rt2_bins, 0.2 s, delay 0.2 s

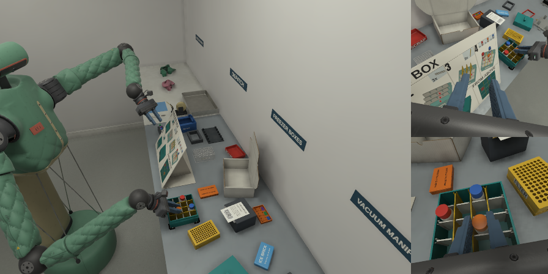R 870 -239 69, 72 31 -62, 39 -92 0, 23. L 709 138 319, 63 -43 -64, -57 -82 0, 33. Base. Camera 1062 -986 1042, -6 81 -59, 100 7 0

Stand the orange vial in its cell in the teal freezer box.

0 128 128 128 128 128 128 166 128 128 128 128 128 128 178 128 128 128
